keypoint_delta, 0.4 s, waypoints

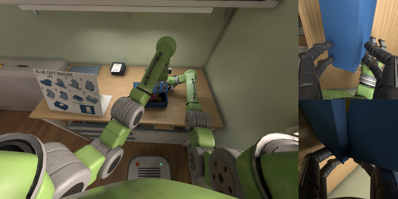R 104 617 577, -64 68 36, -73 -69 2, 22, tips 18 -19 146, 18 19 146, -18 19 147, -18 -19 146. L 69 469 442, 0 99 10, 3 -10 99, 65, tips 18 40 147, 18 -41 147, -18 -40 146, -18 40 146. Base. Head 0 55. Camera 1527, 0 82 57, 100 0 0

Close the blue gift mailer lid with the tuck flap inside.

R500500500497498499503504499t500501501i500500500m500500500r500499500 L500540501501497503501501513t500500500i500503500m500500500r500499500 B500500500
